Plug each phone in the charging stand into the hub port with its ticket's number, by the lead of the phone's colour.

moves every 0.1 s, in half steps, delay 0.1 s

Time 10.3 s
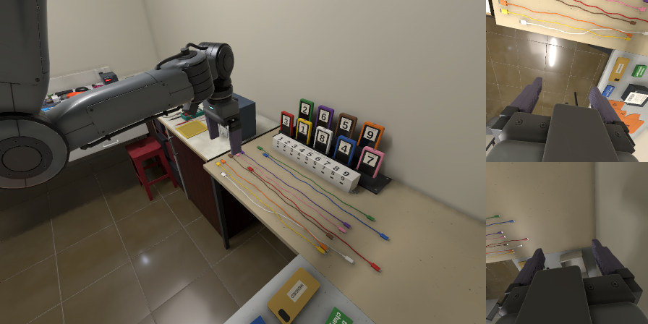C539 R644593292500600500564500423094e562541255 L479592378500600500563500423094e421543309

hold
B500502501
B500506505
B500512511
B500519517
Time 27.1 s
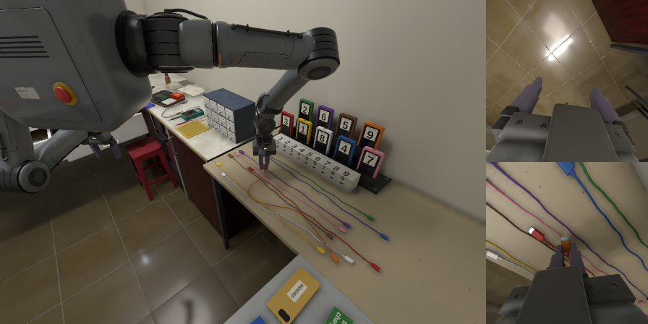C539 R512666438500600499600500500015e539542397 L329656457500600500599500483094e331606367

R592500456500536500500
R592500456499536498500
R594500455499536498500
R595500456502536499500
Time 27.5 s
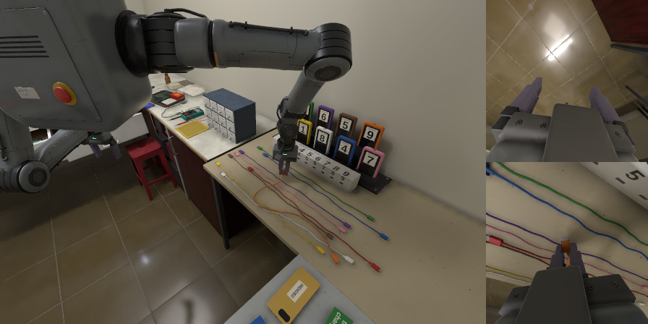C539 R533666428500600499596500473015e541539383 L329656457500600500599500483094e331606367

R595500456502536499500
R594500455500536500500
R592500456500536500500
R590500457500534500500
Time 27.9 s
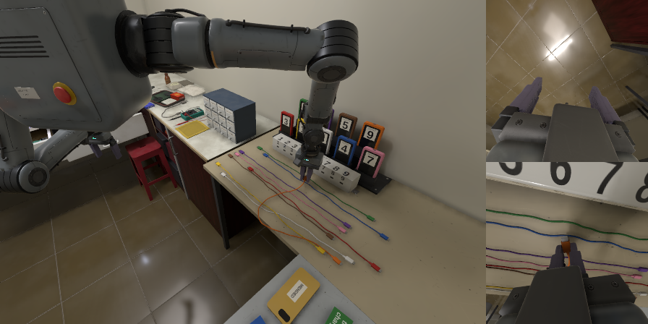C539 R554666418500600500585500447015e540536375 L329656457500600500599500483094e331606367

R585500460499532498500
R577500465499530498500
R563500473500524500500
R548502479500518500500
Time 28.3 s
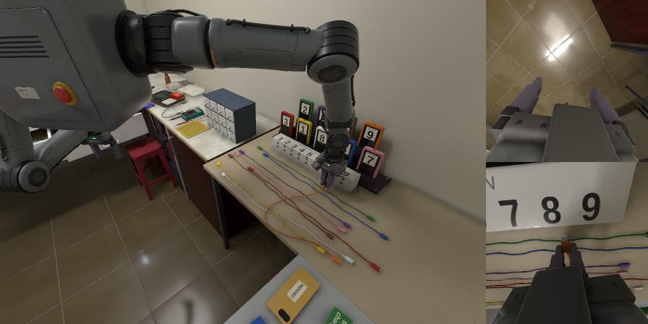C539 R571666409500600499570500429015e540537374 L329656457500600500599500483094e331606367

R531502486500512500500
R519502493500508500500
R510500497
hold
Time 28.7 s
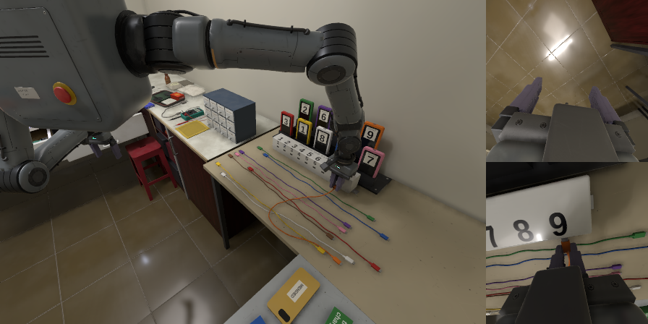C539 R578666406499600500564500423015e540538376 L329656457500600500599500483094e331606367

hold
hold
R505500504
R510502508
R511502510
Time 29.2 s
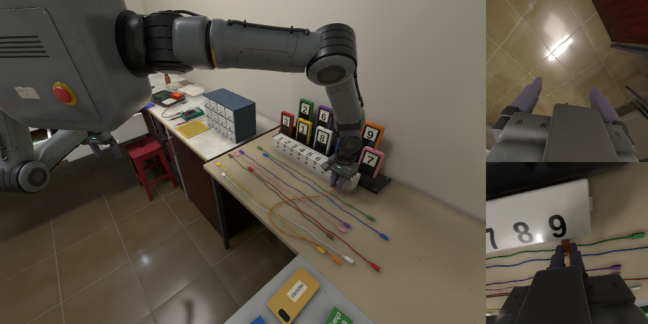C539 R578666407499600500564500423015e540538376 L329656457500600500599500483094e331606367

R511500510
R512498512502500499500
R512496516503500498500
R516494523506500494500
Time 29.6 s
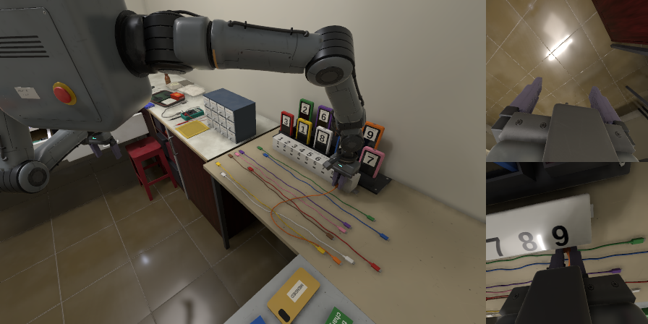C539 R581666409499600500564500423015e540539379 L329656457500600500599500483094e331606367

R519490533509500492500
R522488538511500491500
R521486541512500493500
hold
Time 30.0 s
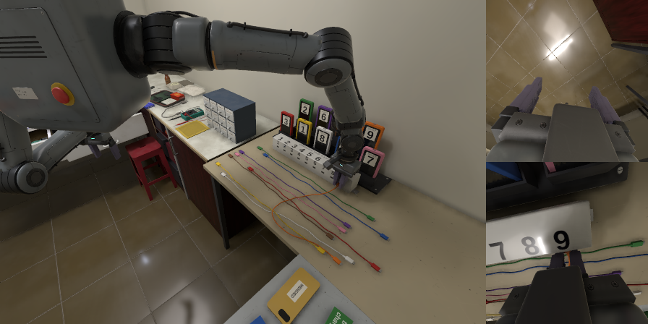C539 R582666410502600501563500422015e540540379 L328656456500600500598500483094e331606367

R518488536
R510494517503500501500
R501498497496498505500
R498500497
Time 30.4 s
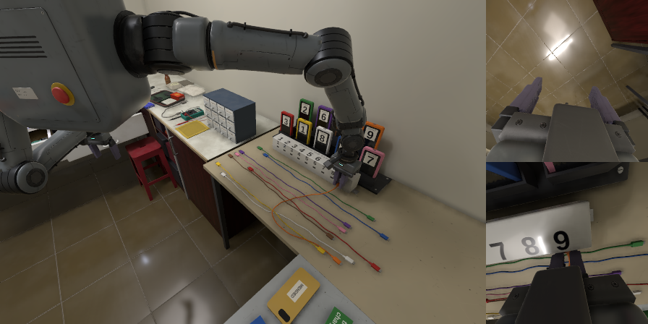C539 R582666410500600500563500423015e540540380 L329656457500600500599500483094e331606367

R498502497498500501500
hold
hold
R498502497500500500510
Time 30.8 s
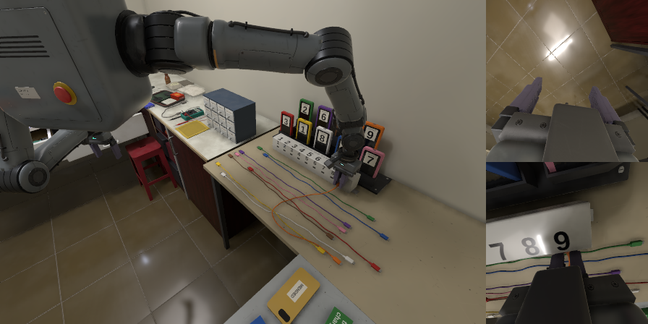C539 R582666410499600499564500423015e540540381 L329656457500600500599500483094e331606367

R498502497500500500507
hold
hold
hold
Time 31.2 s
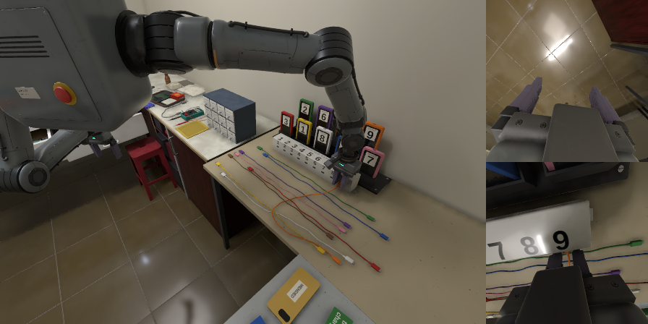C539 R582666409500600499563500423025e540540380 L329656457500600500599500483094e331606367

hold
hold
hold
R500488500
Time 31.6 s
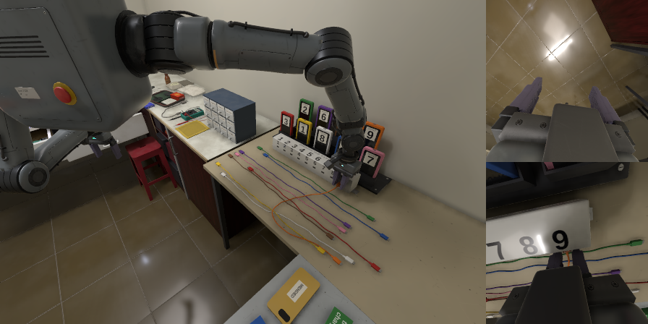C539 R582666409499600499563500423022e540540380 L329656457500600500599500483094e331606367

R496474500
R484458500500494500500
R467448503500486500500
R441464509500478500500
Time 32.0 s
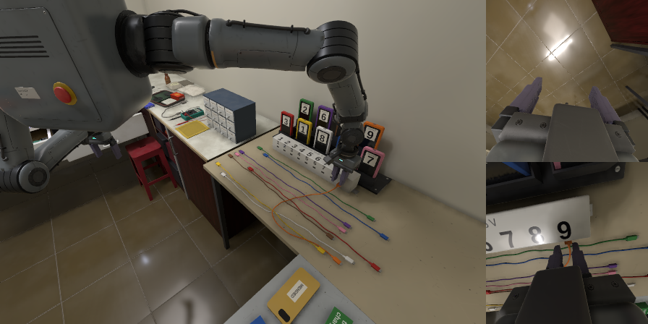C539 R579660409500600499566500425022e540537375 L329656457500600500599500483094e331606367

R420486517501468502500
R409498523499464503500
R410502520498464501500
R412502519500462500500
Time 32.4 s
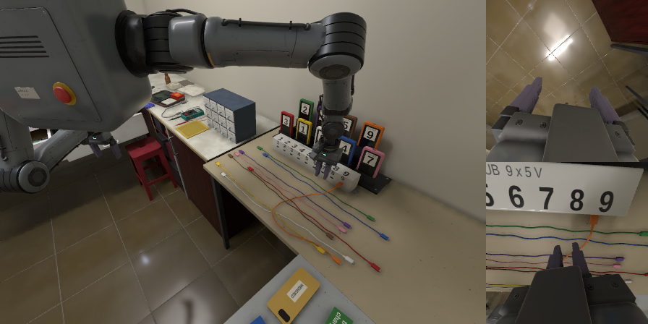C539 R562656413499600499582500443022e540533368 L329656457500600500599500483094e331606367

R412502519500462500500
R411502522500464500500
R409502523501464502500
R410502520501464502500
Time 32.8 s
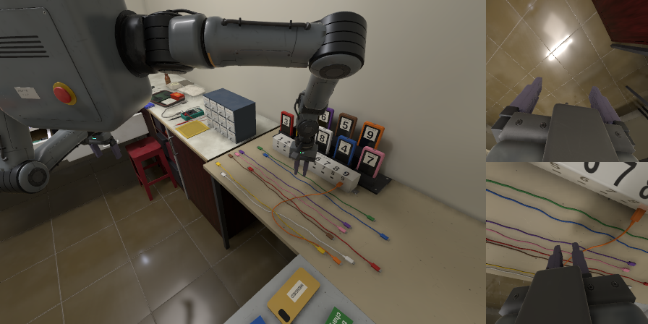C539 R542657418500600499595500468022e540532368 L329656457500600500599500483094e331606367

R412502519500464500500
R411502522500464500500
R411502522500464500500
R412502519500462500500
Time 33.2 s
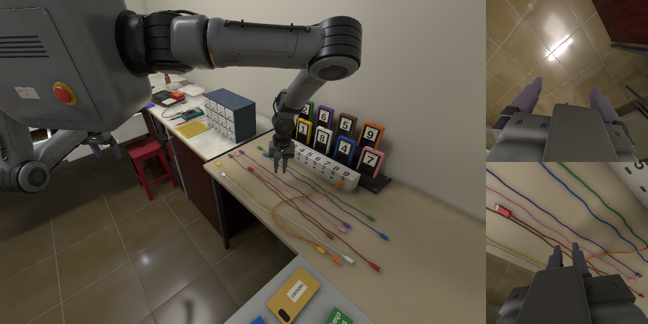C539 R523657423500600500600500495022e540535372 L329656457500600500599500483094e331606367

R412502519500462500500e501520553
R413502521500464500500e499518561
R412500524500464500500
R411502517498464501500
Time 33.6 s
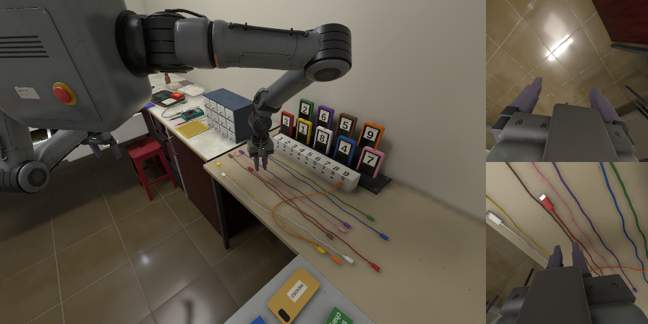C539 R503657428501600500597499523022e541539383 L329656457500600500599500483094e330606367

R410502520501464502500
R413502521500464500500
R413504521500464500500e474528590
R414508520500464500500e467528591
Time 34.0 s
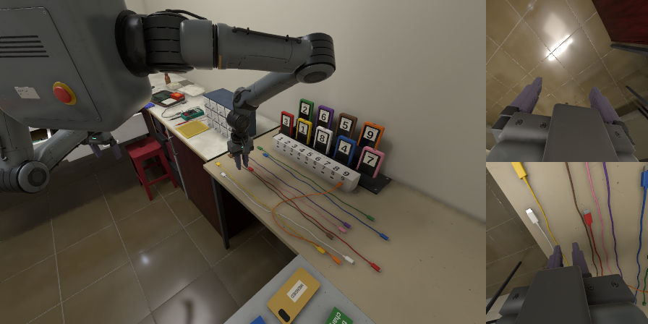C539 R484658433501600500587500549022e538545400 L329656457500600500599500483094e331606367

R424514517500468500500e463532579
R438520513500472500500e464530565
R453522511500478500500
R470518508500486500500
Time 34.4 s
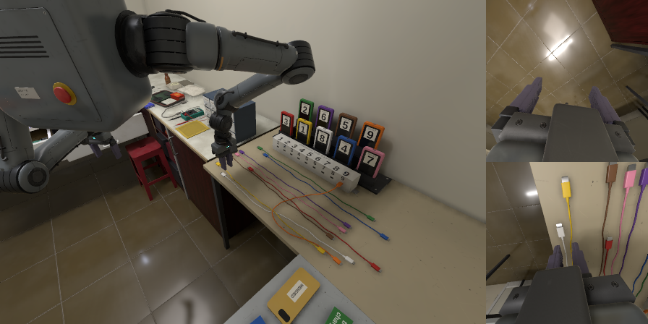C539 R468661437501600500573499568022e530552418 L329656457500600500599500483094e330606367

R481510504500492500500
R491504501500496500500
hold
R500500500
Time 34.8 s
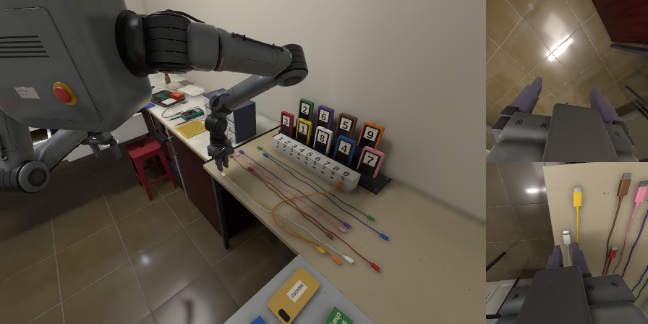C539 R465663437501600500569499572022e527555423 L329656457500600500599500483094e331606367

hold
R500502500
R500508500501502502500
R502514499501504502500
R502526496498506501500
R502536496498508501500
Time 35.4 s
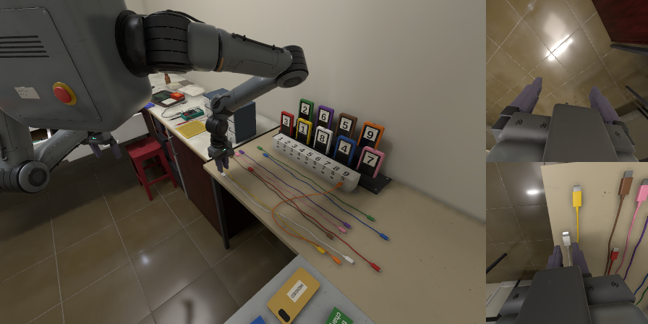C539 R465666437500600500570500571022e527556422 L329656457500600500599500483094e331606367

R501536497501508502500
R501532497
R502522499
R501514502
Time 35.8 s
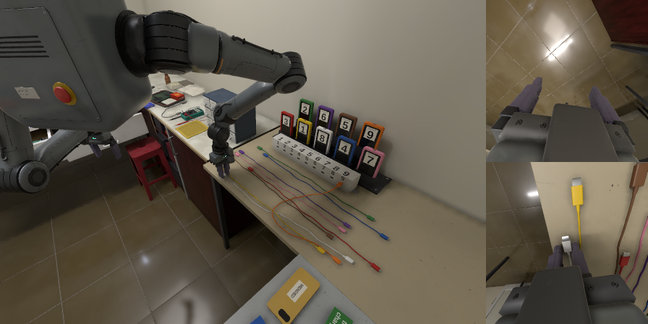C539 R465673437499600500573500568022e526559421 L329656457500600500599500483094e331606367

hold
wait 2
R502500499500500500478
hold
hold
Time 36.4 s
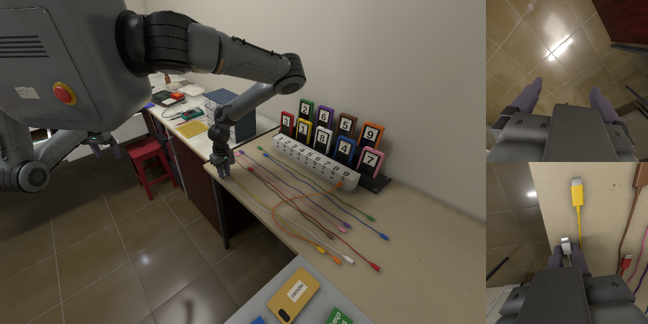C539 R465674437499600500573500568022e525560421 L329656457500600500599500483094e331606367

hold
hold
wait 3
R505492501500504500500
R513482502500510500500
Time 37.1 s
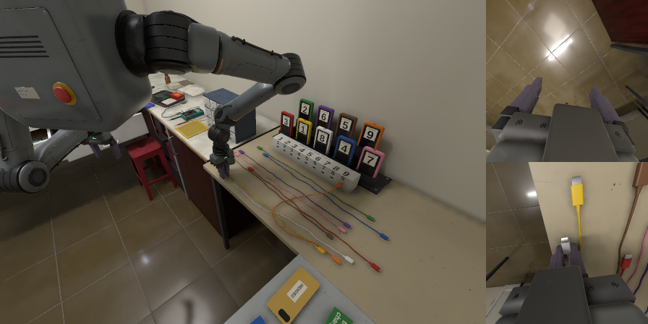C539 R465674437499600500573500568015e525560421 L329656457500600500599500483094e331606367

R527470503500518500500e519474484
R540464502500524500500
R560470495500530500500
R575480489500536500500
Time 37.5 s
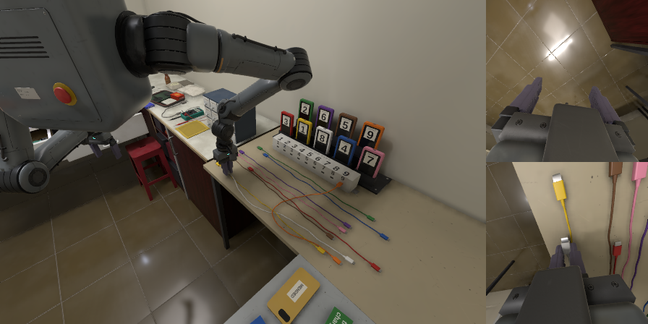C539 R471668437499600500581500558015e530555417 L329656457500600500599500483094e331607367

R583490484500538500500
R586498485500536500500
R588502484500536500500
R587502482500536500500
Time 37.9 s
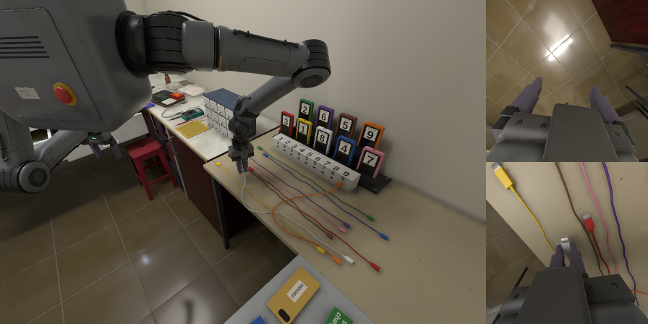C539 R488666434499600500594500534015e537548401 L329656457500600500599500483094e331607367

R587500482500538500500
R589500483500538500500
R588500484500536500500
R587500482500536500500
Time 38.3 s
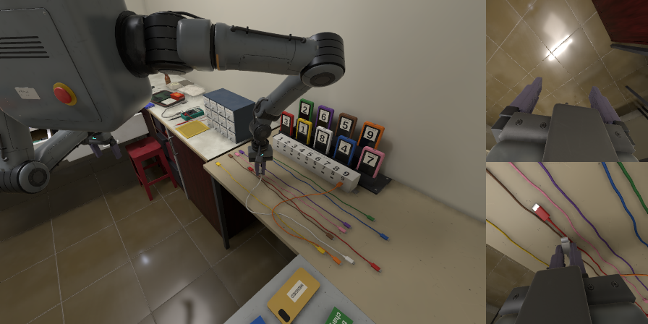C539 R508666430499600500600501506015e540543387 L329656457500600500599500483094e331607367

R587500482502536499500
R587500482501536497500
R587500482499536498500
R588500484500536500500
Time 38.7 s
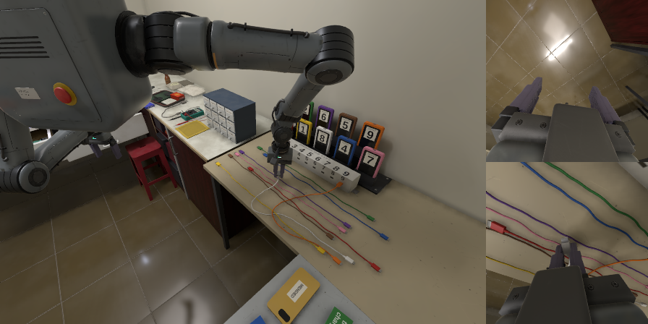C539 R527666425500600501598500478015e540539379 L329656457500600500599500483094e331607367

R588500484500536500500
R587500482500538500500
R585500483500538500500
R585500483500536500500
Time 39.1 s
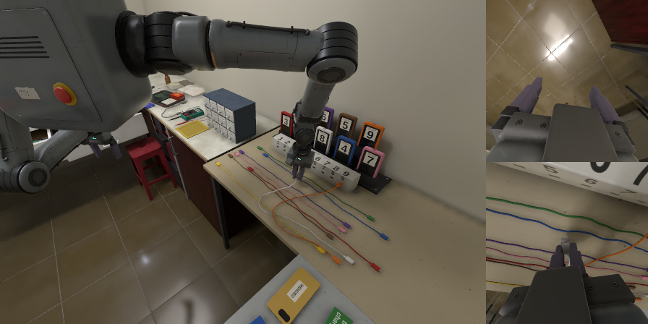C539 R546666421500600501587500451015e540537375 L329656457500600500599500483094e331607367

R580500483502532499500
R570502485502528499500
R556504486499524498500
R544506488499520498500
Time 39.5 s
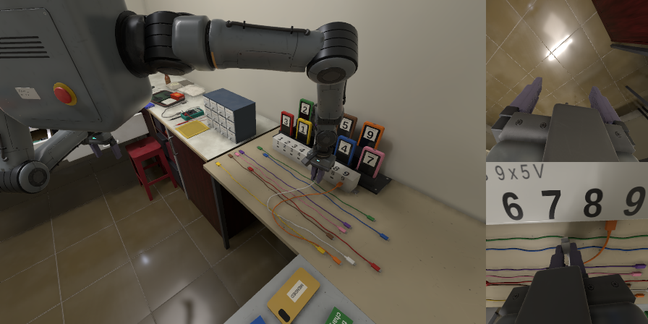C539 R564666417500600501572501431015e540537375 L329656457500600500599500483094e331607367

R529504490500514500500
R518502492500508500500
hold
R502502499
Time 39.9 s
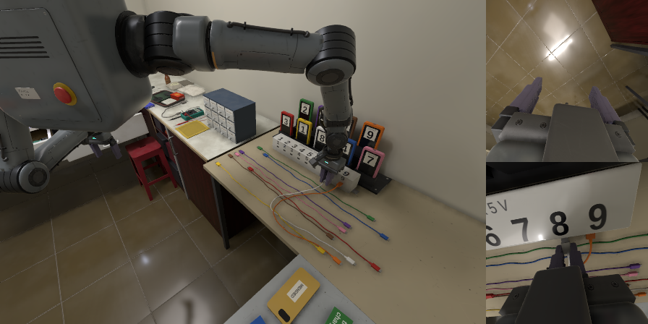C539 R571667415501600501564500423015e540539377 L329656457500600500599500483094e331607367

hold
hold
R503500505
R508500509499502503500
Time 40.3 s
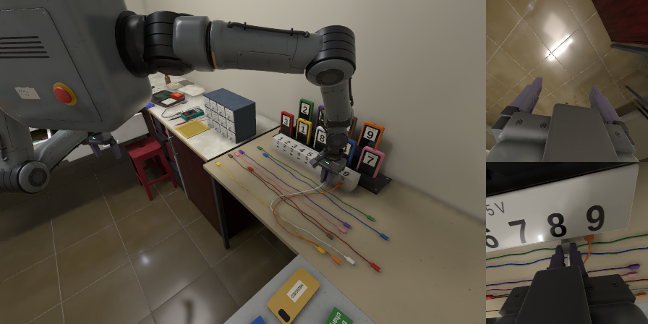C539 R571667414501600501564500423015e540539377 L329656457500600500599500483094e331607367

R509500511
R511500510
R511498510502500499500
R511496515503500498500
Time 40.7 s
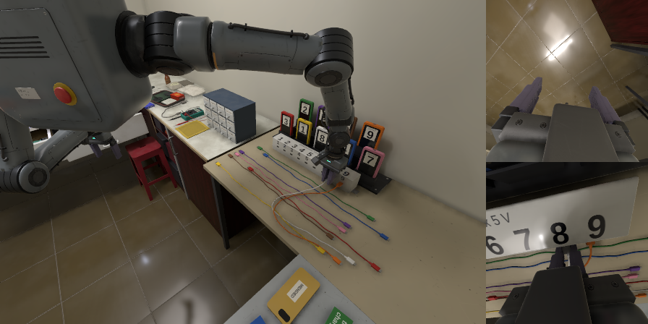C539 R573667416500600500563501423015e540540379 L329656457500600500599500483094e331607367

R516492523506500494500
R523488531509500492500
R527486538511500491500
R529484541511500491500
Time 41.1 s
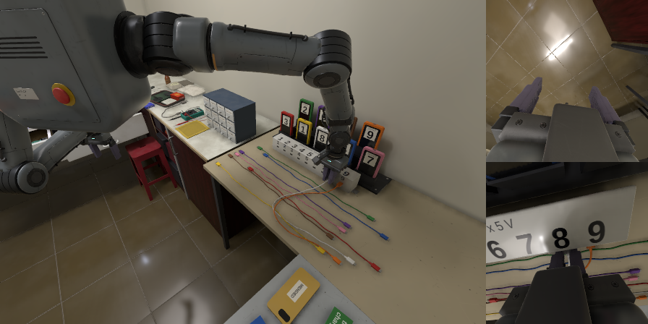C539 R574667417501600501563501423015e540541380 L328656456500600500598500483094e330607367

R527482538
R521484532
R511490515504500500500
R499498498498500504500
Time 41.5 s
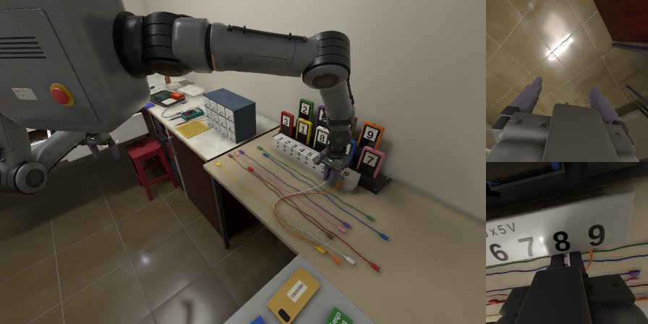C539 R575667418502600502563500423015e540541381 L328656456500600500598500483094e330607367

R497500495497498502500
hold
hold
hold
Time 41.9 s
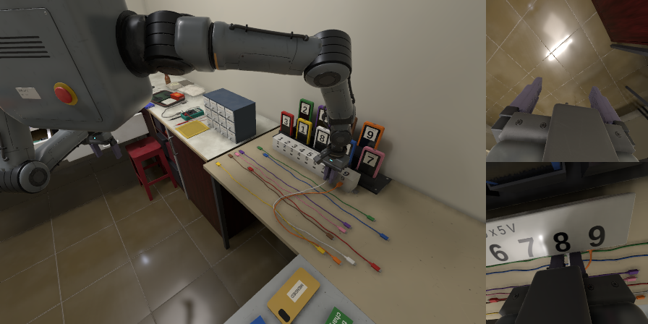C539 R575667418500600500564500423015e540541381 L329656457500600500599500483094e331606367

R496500498499500503510
R496500498499500503507
hold
R496500498500500500500
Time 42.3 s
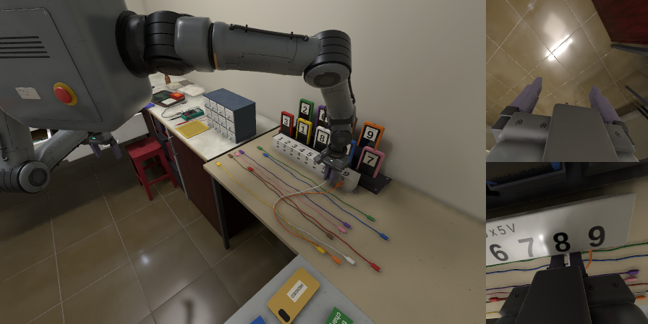C539 R575667418499600501564501423015e540541381 L329656457500600500599500483094e331607367

hold
hold
R502500499
hold
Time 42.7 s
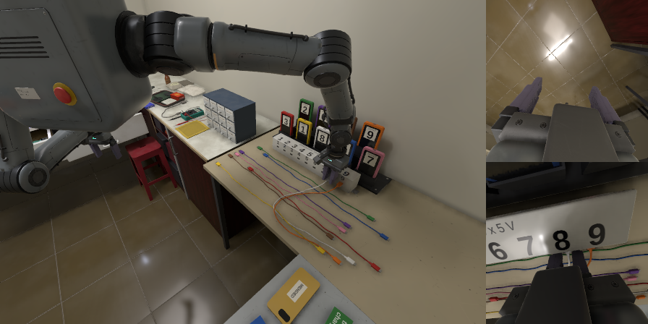C539 R574667418500600501564501423022e540541381 L329656457500600500599500483094e331607367

hold
hold
R498488501
R496474500
R486456504500494500500
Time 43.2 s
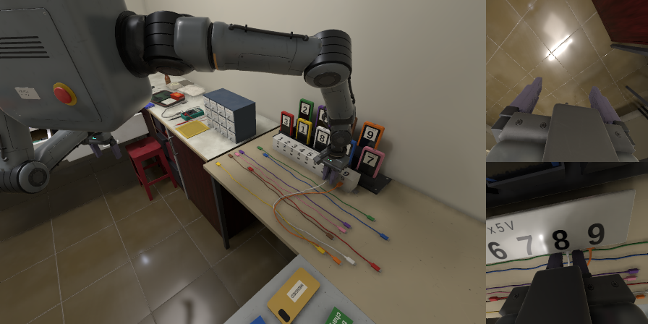C539 R574666418499600501564501423022e540541380 L329656457500600500599500483094e331607367

R468448512500486500500
R447464529500476500500
R427488542498468501500
R419500547498464501500
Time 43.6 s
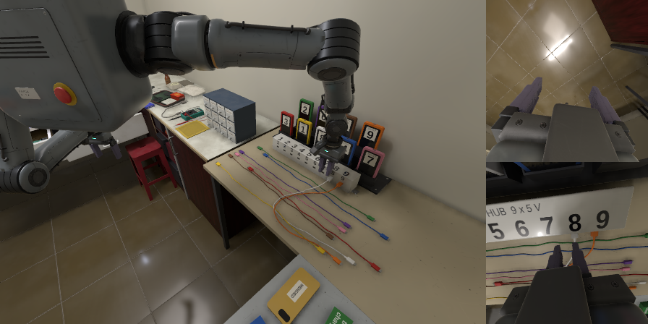C539 R568657421500600501571501430022e540535374 L329656457500600500599500483094e331607367

R421500546500462500500
R422500545500462500500
R421502546500464500500
R422502548500464500500
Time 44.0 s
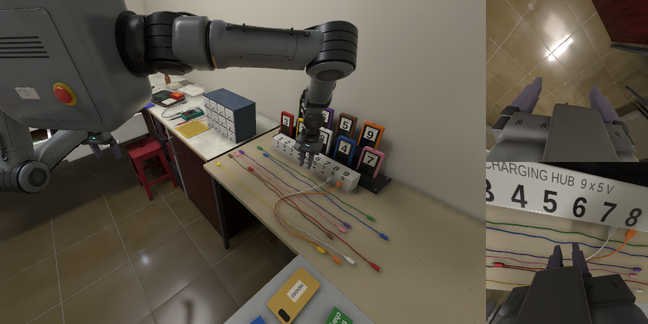C539 R550657431500600500588500453022e541537378 L329656457500600500599500483094e331607367

R421502546500462500500
R421500546500462500500e497512543
R421500546500464500500
R422500548500464500500
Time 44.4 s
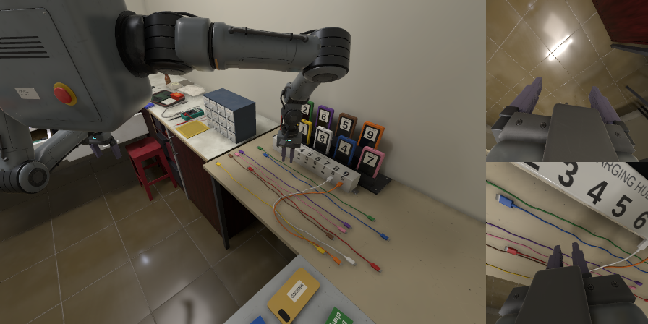C539 R533657442500600500598500480022e540540386 L329656457500600500599500483094e330607367

R422502545500464500500
R421500546500462500500
R421500546500462500500
R422502548500464500500
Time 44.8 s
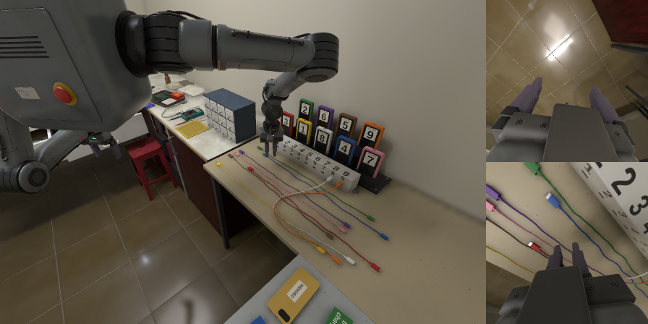C539 R516657453500600500600500508022e538544397 L329656457500600500599500483094e330606367

R422502548500464500500e476516570
R423500547500464500500
R422502545500464500500
R425508542498464501500
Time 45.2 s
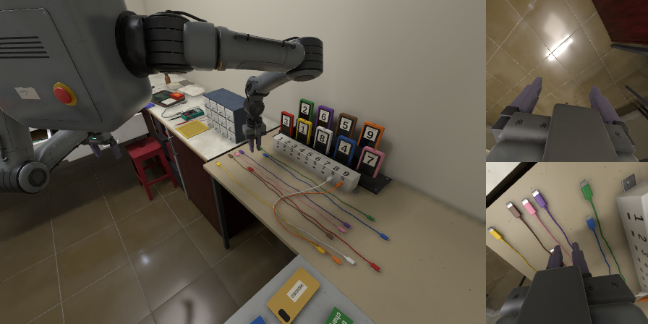C539 R499658464500600500594499535022e534548412 L329656457500600500599500483094e330607367

R433516539500466500500
R445520532500472500500
R459522524500478500500
R472516516500486500500
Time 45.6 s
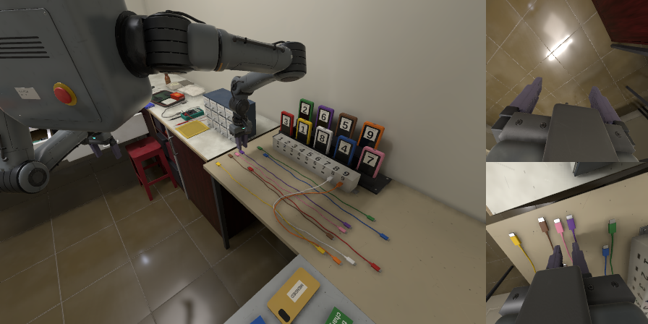C539 R484661472500600500582500558022e526553425 L329656457500600500599500483094e330607367

R483510510500490500500
R493506504
R498502501
hold
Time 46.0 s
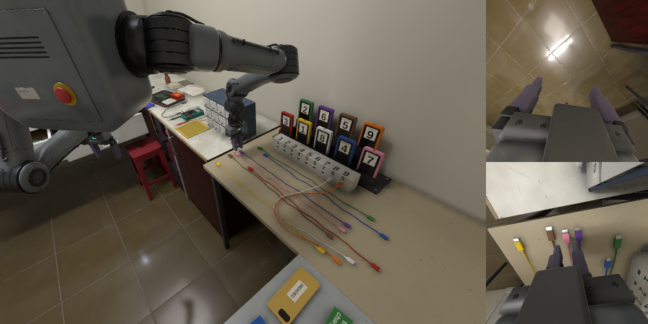C539 R480663475500600500577500564022e522555429 L329656457500600500599500483094e330607367

hold
hold
R502504499
R506510494e502498499
R509518488e502500496
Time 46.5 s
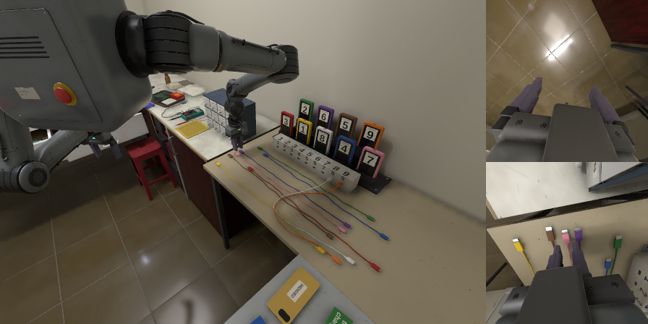C539 R480664475500600500577500564022e522555429 L329656457500600500599500483094e331607367

R512524484
R514532480500502500500
R513534483
R501528497
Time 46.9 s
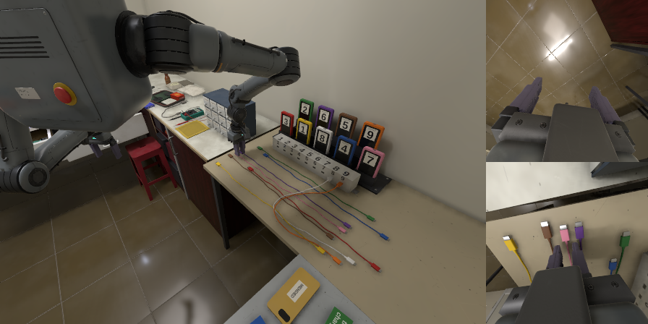C539 R483670471500600500577500563022e523557427 L329656457500600500599500483094e331607367

R488520512
R482512520
R483506519
R489504513
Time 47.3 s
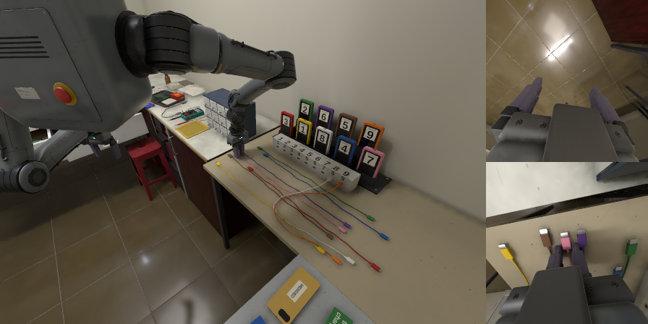C539 R480674474500600500577500564022e521560429 L329656457500600500599500483094e331607367

R495504507
hold
hold
hold
R500500500501500502478
